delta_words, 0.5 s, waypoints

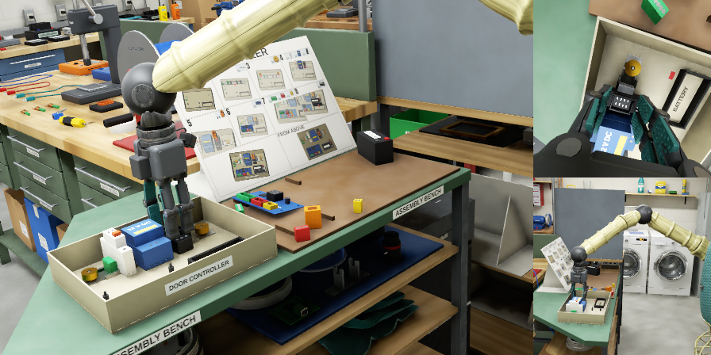R -208 432 987, 0 100 0, 63 0 -78, 45. Camera 487, -3 35 94, 100 10 0

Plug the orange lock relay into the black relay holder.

R right 62 up 58 away 5 tipaway 10 ccw 14 tipleft 12
